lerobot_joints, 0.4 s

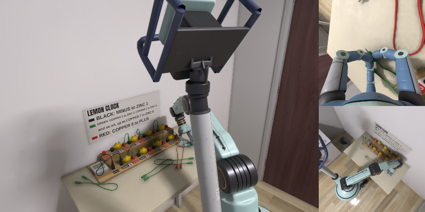R joints 27 49 64 -10 86 -24, 410 -289 18, -53 0 -85, 85 0 -53, 4, tips 0 -7 126, 11 4 133, -12 2 133. Torso joints 195. Base. Camera -300 563 697, 72 -60 -34, -65 -76 -4
{"j1.pos": 26.9, "j2.pos": 48.7, "j3.pos": 64.5, "j4.pos": -9.6, "j5.pos": 86.5, "j6.pos": -24.3, "grip.pos": 3, "thumb_x.pos": 0.0, "thumb_y.pos": -6.6, "thumb_z.pos": 126.1, "index_x.pos": 10.6, "index_y.pos": 4.1, "index_z.pos": 132.9, "middle_x.pos": -11.7, "middle_y.pos": 1.7, "middle_z.pos": 133.0, "t1.pos": 195.1, "forward.pos": 0.0, "left.pos": 0.0, "turn_left.pos": 0.0}

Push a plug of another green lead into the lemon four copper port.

{"j1.pos": 26.6, "j2.pos": 48.9, "j3.pos": 64.9, "j4.pos": -9.9, "j5.pos": 85.9, "j6.pos": -24.2, "grip.pos": 0, "thumb_x.pos": 0.0, "thumb_y.pos": -7.2, "thumb_z.pos": 128.0, "index_x.pos": -2.7, "index_y.pos": -1.7, "index_z.pos": 122.0, "middle_x.pos": 2.2, "middle_y.pos": -1.6, "middle_z.pos": 122.8, "t1.pos": 195.1, "forward.pos": 0.0, "left.pos": 0.0, "turn_left.pos": 0.0}
